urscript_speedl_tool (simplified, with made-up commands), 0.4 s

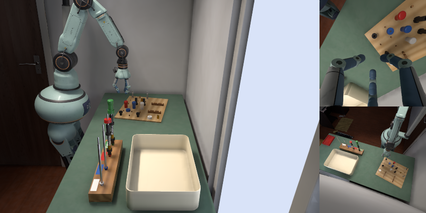R -216 575 1507, 0 100 -2, 97 1 25, 42, tips 0 -29 146, 25 15 147, -25 15 147. Base. Camera 776, 1 41 91, 100 -3 0

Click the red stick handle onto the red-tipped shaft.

speedl(in_tool([0.196, 0.042, 0.127, -0.01, 0.01, 0.04]), a=5)
rq_move(180)
set_thumb([0.000, 0.000, 0.000])
set_index([0.000, 0.000, 0.000])
set_middle([0.000, 0.000, 0.000])
set_base([0.000, 0.000, 0.000])
